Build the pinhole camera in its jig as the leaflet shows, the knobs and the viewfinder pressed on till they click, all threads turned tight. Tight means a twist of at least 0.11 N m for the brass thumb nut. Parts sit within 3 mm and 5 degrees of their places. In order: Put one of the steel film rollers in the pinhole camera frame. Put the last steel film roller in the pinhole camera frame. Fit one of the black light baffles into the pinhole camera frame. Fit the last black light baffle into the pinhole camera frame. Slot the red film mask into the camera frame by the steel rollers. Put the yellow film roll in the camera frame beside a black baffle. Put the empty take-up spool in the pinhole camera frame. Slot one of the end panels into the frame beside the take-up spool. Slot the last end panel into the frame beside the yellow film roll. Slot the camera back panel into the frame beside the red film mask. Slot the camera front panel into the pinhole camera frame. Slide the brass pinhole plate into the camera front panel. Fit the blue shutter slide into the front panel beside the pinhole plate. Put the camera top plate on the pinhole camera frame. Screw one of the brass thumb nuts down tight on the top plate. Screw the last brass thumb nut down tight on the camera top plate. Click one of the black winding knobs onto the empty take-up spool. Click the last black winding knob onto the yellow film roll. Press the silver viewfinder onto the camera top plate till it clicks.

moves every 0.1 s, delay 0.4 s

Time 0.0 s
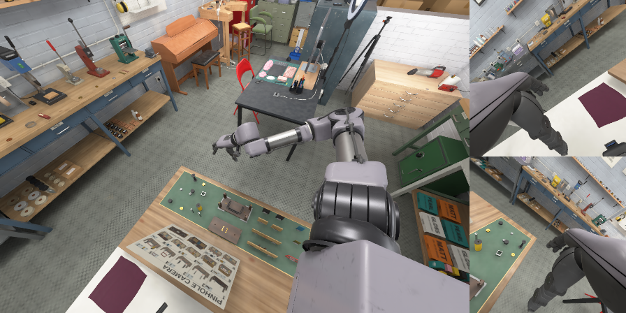C555 R489658364500600500410500543096t515488623i526605624m505606625r484606622l460602603e591588345 L358658184500600500590500457096t515512623i526395624m505394625r484394622l460398603e453637154 E436555

hold
E509502
E531507
E563514
E596521
E623527
E639531
E641532
E632530
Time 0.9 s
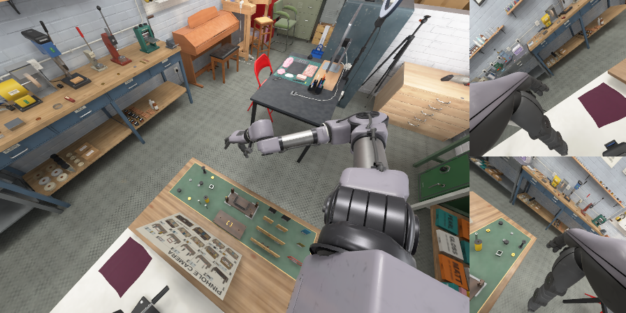C556 R504658364500600500415500553096t515488623i526605624m505606625r484606622l460602603e603588334 L354658200500600500585500447096t515512623i526395624m505394625r484394622l460398603e446637160 E448558

E610525
E578517
hold
hold
hold
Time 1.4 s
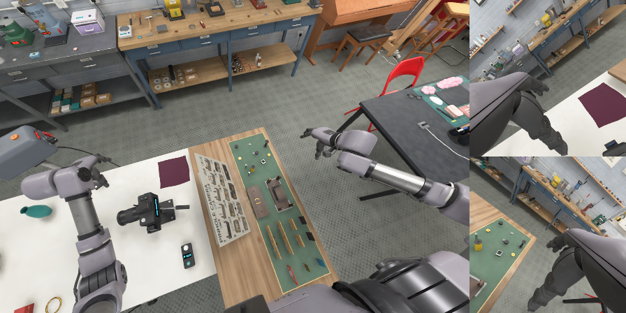C565 R586655335500600500468500595096t515488623i526605624m505606625r484606622l460602603e644586250 L366655305500600500532500405096t515512623i526395624m505394625r484394622l460398603e411634216 E489567

hold
hold
hold
hold
L508500494500502500500
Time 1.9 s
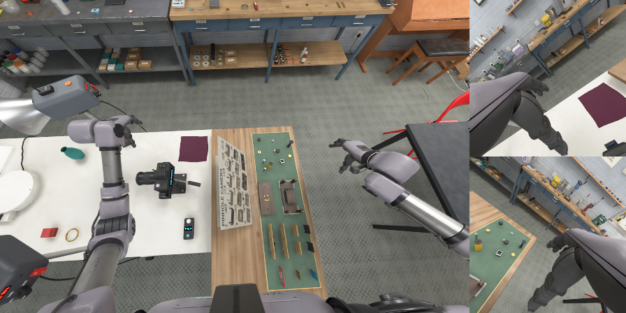C569 R607656309500600500494500600096t515488623i526605624m505606625r484606622l460602603e640586211 L386656337500600500506500400096t515512623i526395624m505394625r484394622l460398603e406635239 E497569

L518500488500504500500
L527501483500507500500
L532500480500508500500
L537500476500509500500
L542500473499511499500
L542500472499511499500
L541499473500510500500
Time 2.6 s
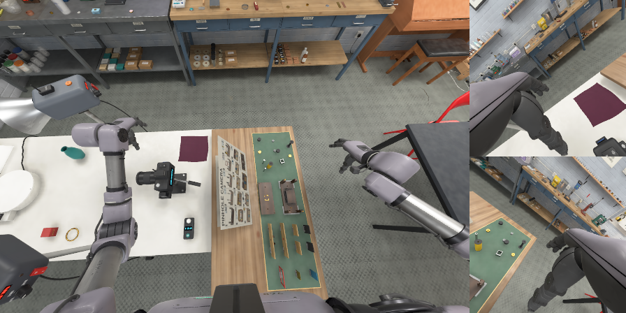C569 R607656309500600500494500600096t515488623i526605624m505606625r484606622l460602603e640586211 L395656332499600500498500400096t515512623i526395624m505394625r484394622l460398603e409639233 E497569

L537500476500509500500
L532500480499508499500
L525500484499507499500
L519500488499505499500
L510500494
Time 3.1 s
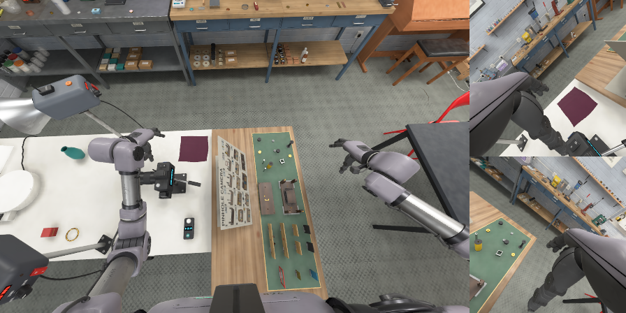C569 R607656308500600500494500600096t515488623i526605624m505606625r484606622l460602603e640586211 L416656318499600501480501402096t515512623i526395624m505394625r484394622l460398603e421647223 E497569

L503500499500501500500
hold
L500500500
B499500501
B496504511
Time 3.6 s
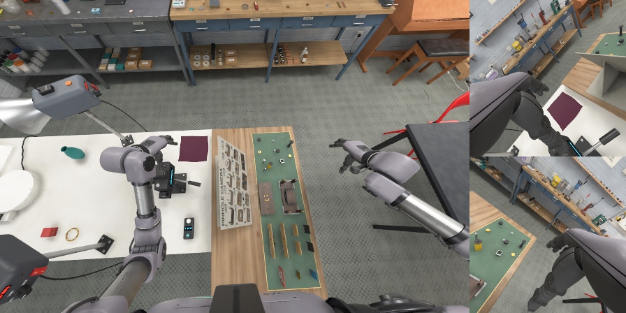C569 R607656308500600500494500600096t515488623i526605624m505606625r484606622l460602603e640586211 L426656311500600500471500404096t515512623i526395624m505394625r484394622l460398603e428650221 E497569

B489511529
B483517544
B481518547
B484515539
B491509523
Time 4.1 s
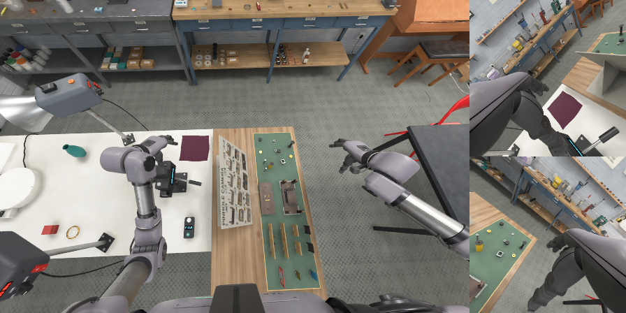C568 R605657310500600500494500600096t515488623i526605624m505606625r484606622l460602603e637587212 L424657312500600500471500404096t515512623i526395624m505394625r484394622l460398603e426651222 E497569

hold
hold
hold
hold
hold
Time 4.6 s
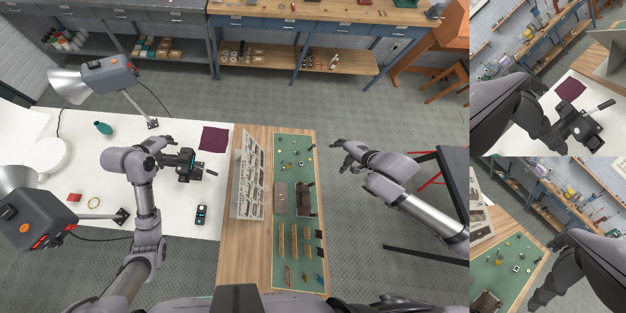C569 R611655309500600500493500600096t515488623i526605624m505606625r484606622l460602603e645585211 L430655310500600500472500404096t515512623i526395624m505394625r484394622l460398603e433649220 E497569

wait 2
Rr501487501l501497502
Rr503461494l505476506
Rr505439468l512445493
Rr504448450l512439465
Rr501473452l507461452
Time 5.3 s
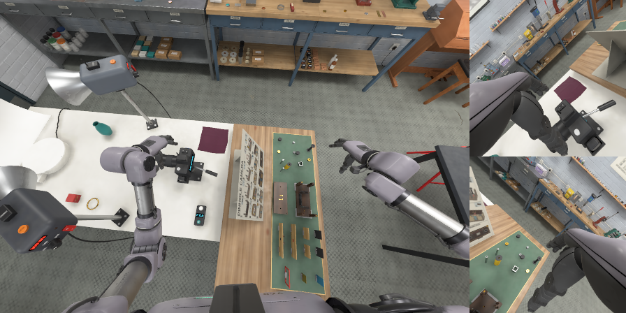C569 R611655309500600500494500600096t515488623i526605624m505606625r484604622l460602603e644586211 L430655310500600500472500404096t515512623i526395624m505394625r484394622l460398603e433649220 E497569

Rl502488465
Rr500500491l500500486
Rt500501500i500499500m500499500r500500497l500501495
R500503500t500504501i500496501m500496500
R494509501t500507501i499493501m500492500
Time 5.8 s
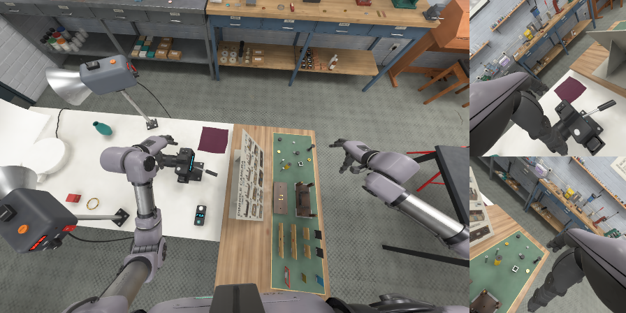C569 R611655309500600500494500600096t515488623i526605624m505606625r489540569l473536565e644586211 L430655310500600500472500404096t515512623i526395624m505394625r484394622l460398603e433649220 E497569

R486514502500499500500t500509501i499491501m500490500
R478521503500498500500t500511501i499490500m500489500
R476527505500498499500t500511500i499490500m500489500
R470533505500498500500t500511500i499490500m500489500
R466537506500497500500t500511500i499489500m500489500
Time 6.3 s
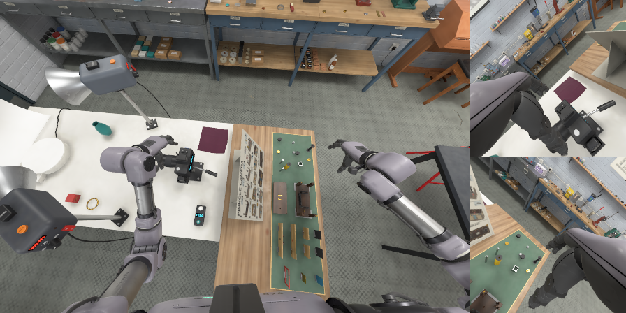C569 R608659309499600500493500600089t515495624i525598626m505599625r489540566l473537560e636608206 L430655310500600500472500404096t515512623i526395624m505394625r484394622l460398603e433649220 E497569

R466538506500497500500t500511500i499489500m500489500
R465538506500497500500t500511500i499490500m500489500
R465539506t500510500i499490500m500489500
R467538506501498500500t500510500i499489500m500489500
R469537505501497500500t500509500i499494500m500495500
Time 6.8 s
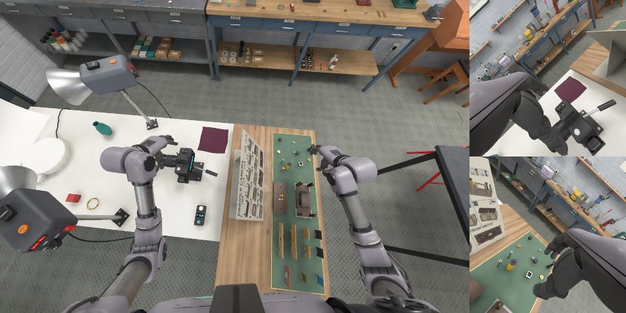C569 R593676312499600500488500599056t515511625i524581626m505582625r489540566l473537560e603642208 L430655310500600500472500404096t515512623i526395624m505394625r484394622l460398603e433649220 E497569

R471538504t500503500i499494500m500495500
R478535504500499500500t500504500m500496500
R486531503500499500500t500502499i500497499m500498499
R494524501t501512497i499493498m500495498r500501498l500500498
R497518500t500502500i500499500m500499500r500501500l500501500
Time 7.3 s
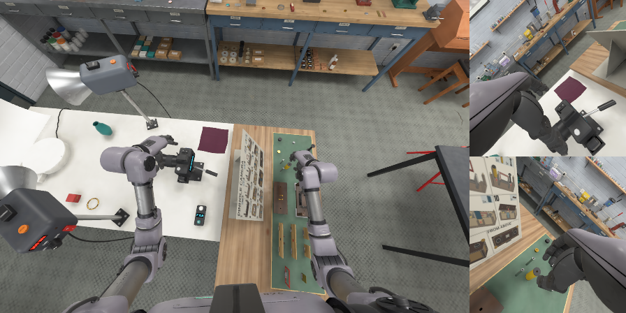C569 R575697314499600500484500599030t515525625i522569626m505569625r489540566l473537560e575651210 L430655310500600500472500404096t515512623i526395624m505394625r484394622l460398603e433649220 E497569

R500509500t500504500i500498500m500498500
Rt500508498i500497499m500496499r500500498l500500498
Rt500498500i500502500m500501500r500499500l500499500
Rm500502501
Rt499493502l500500502
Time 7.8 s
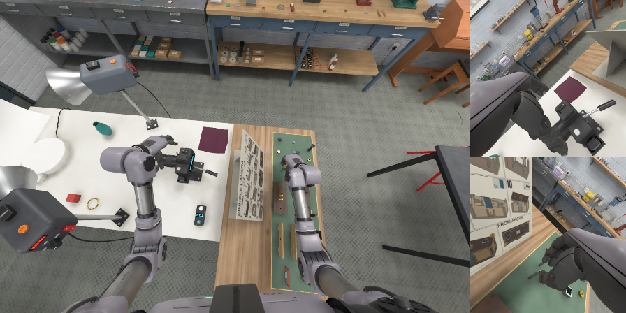C569 R571708315499600500483500599019t515530624i522564625m505565625r489541566l473538559e569652212 L430655310500600500472500404096t515512623i526395624m505394625r484394622l460398603e433649220 E497569

Rr500500501
R500504499
R500513499501499499500
R500518499
R500518499
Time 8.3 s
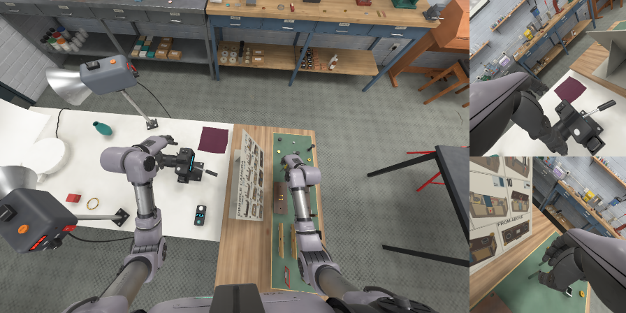C569 R571708315499600500483500599022t515528624i522566625m505566625r489540566l473537560e569652212 L430655310500600500472500404096t515512623i526395624m505394625r484394622l460398603e433649220 E497569

R500513500
hold
hold
R500500500
hold
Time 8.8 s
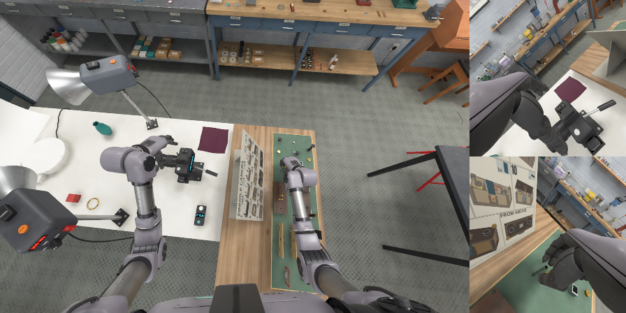C569 R572716315500600501482499598023t515528624i522566625m505566625r489540566l473538560e568652212 L430655310500600500472500404096t515512623i526395624m505394625r484394622l460398603e433649220 E497569

Rt500504500i500498500m500497500
Rt500506500i500496500m500495500
Rm500495500
Rt500505500i500496500m500495500
Rt500505500i500496500m500495500
Rt500505500i500496500m500495500
Rt500505500i500496500m500495500
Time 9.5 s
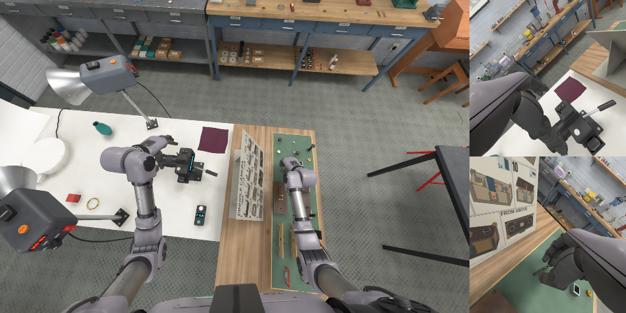C569 R572716315500600501482499598016t515532625i522563625m505562625r489540566l473538560e568652212 L430655310500600500472500404096t515512623i526395624m505394625r484394622l460398603e433649220 E497569

Rt500505500i500496500m500495500
Rt500505500i500495500m500495500
Rt500501500i500497500
Rt501505498i500498499m500499499r500500499l500500499
Ri500499499r500500498l500500498
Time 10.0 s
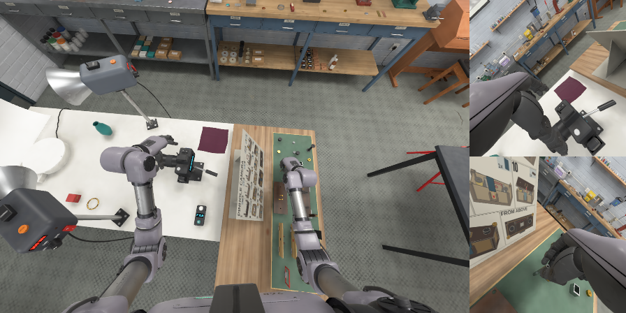C569 R572716315500600501482499598003t515539625i521558625m505555626r489540566l473538560e568652212 L430655310500600500472500404096t515512623i526395624m505394625r484394622l460398603e433649220 E497569

R500496500t501508498i500497499m500498499r500500497l500500497
R500486500t500506499
R500474500
R500464500r500501498l500501499
R502458497
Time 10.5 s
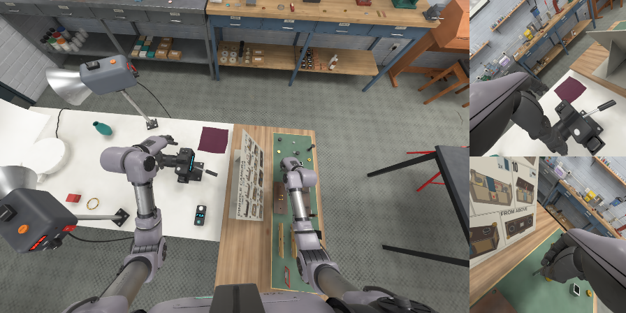C569 R572716315500600501482499598000t515541624i521557626m505553625r489540565l473538558e568652212 L430655310500600500472500404096t515512623i526395624m505394625r484394622l460398603e433649220 E497569

R504455490500499500500
R509460479500497500500
R514479464500495500500
R519493454500493500500
R520499450500492501500
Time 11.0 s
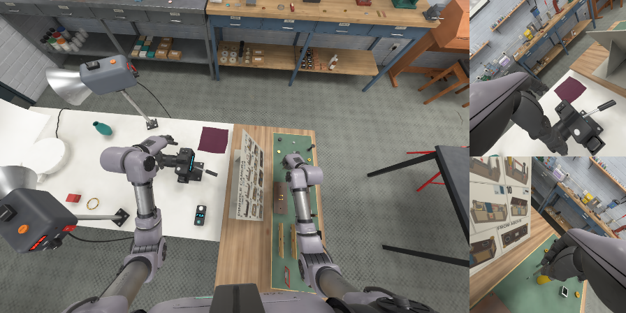C569 R572699314500600501482499598000t514542625i521557626m505551625r489541562l473538556e571652208 L430655310500600500472500404096t515512623i526395624m505394625r484394622l460398603e433649220 E497569

R520500449500493501500
R520501448500493501500
R520501449500493501500
R520501451501493501500
R517504455501493501500
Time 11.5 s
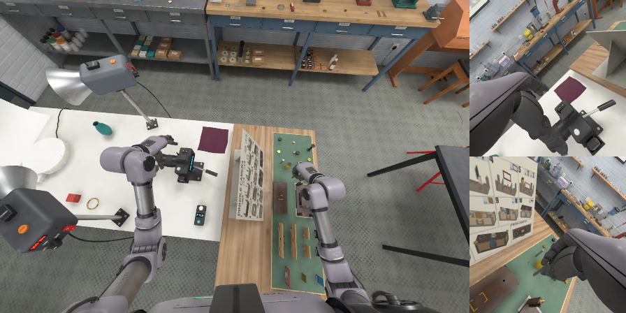C569 R581690293500600502472498596000t514542625i521557626m505551625r489541562l473539556e596642185 L430655310500600500472500404096t515512623i526395624m505394625r484394622l460398603e433649220 E497569

R513510464500494501500
R509516475500496500500
R504517488
R501513496t502505498m500501500
R500506500
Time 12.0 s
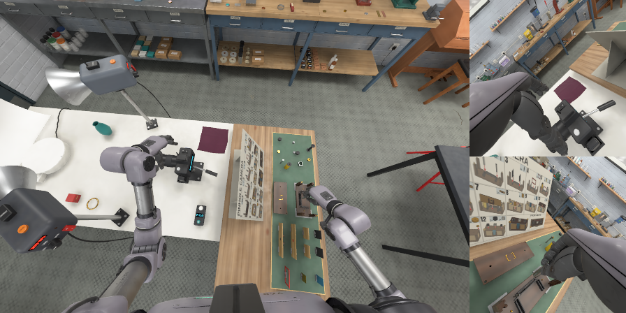C569 R591692267499600503460497592000t514542625i521557626m505551625r489541562l473539556e622613171 L431655310500600500472500404096t515512623i526395624m505394625r484394622l460398603e433649220 E497569

hold
hold
R500500500
R501501499t500504499m500499500
R501502497
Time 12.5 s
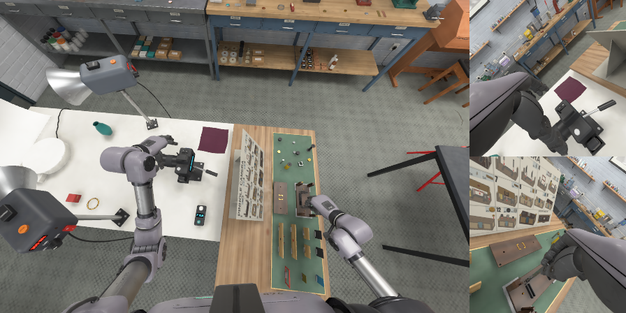C569 R593698263499600503458496591000t515542624i521557626m505552625r489541562l473539556e620615168 L431655310500600500472500404096t515512623i526395624m505394625r484394622l460398603e433649220 E497569

R501502497
R500503498
R500504500
R500504500
R500504500
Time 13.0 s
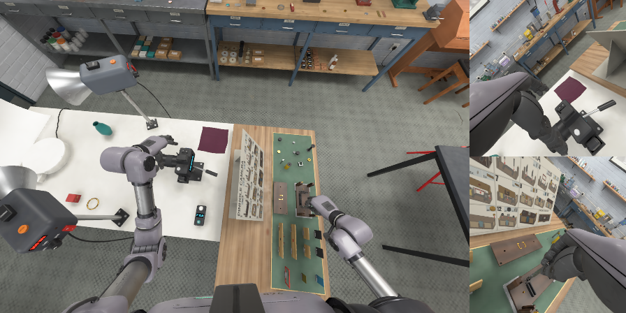C569 R593698262499600503458497591000t515542625i521557626m505552626r489541562l473539556e620614168 L430655310500600500472500404096t515512623i526395624m505394625r484394622l460398603e433649220 E497569

R500505500
R500505500
R500505500
R500499500
hold
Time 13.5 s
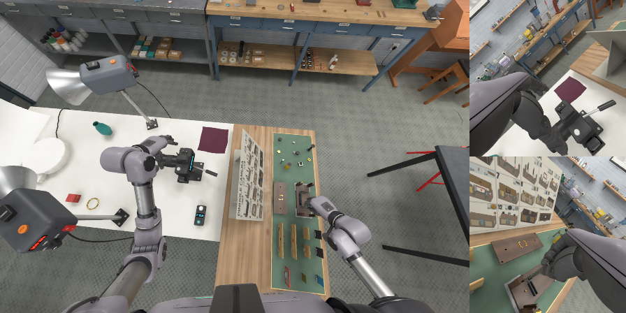C569 R593701262499600503458497591000t515542625i521557626m505552626r489541562l473539556e618617167 L430655310500600500472500404096t515512623i526395624m505394625r484394622l460398603e433649220 E497569

hold
hold
R500500500
hold
R501499500
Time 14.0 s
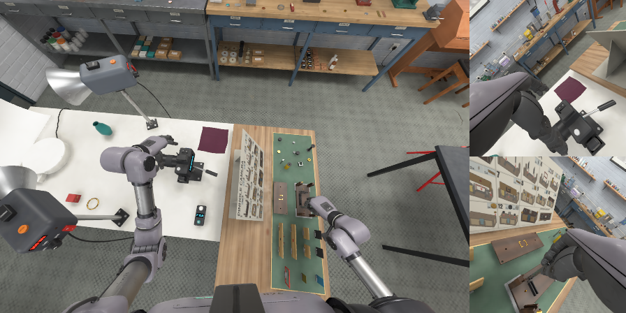C569 R593701262499600503458497591000t515542625i521557626m505551625r489541562l473539556e617617167 L430655310500600500472500404096t515512623i526395624m505394625r484394622l460398603e433649220 E497569

R501497500
R500494500
R500493500
R500494500
hold
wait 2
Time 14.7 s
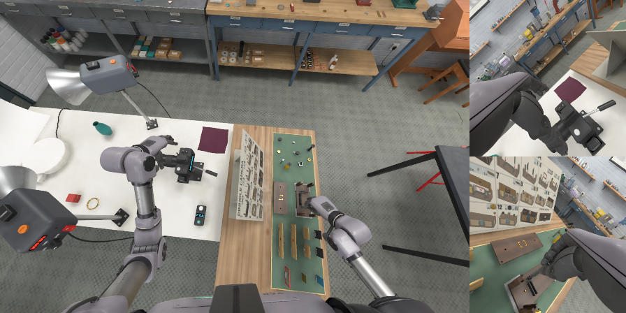C569 R593699262499600503458497591000t515542625i521557626m505551625r489541562l473539556e620615168 L430655310500600500472500404096t515512623i526395624m505394625r484394622l460398603e433649220 E497569

R499500500
R498501501
R498503501
R500505500
R500505500
R500505500
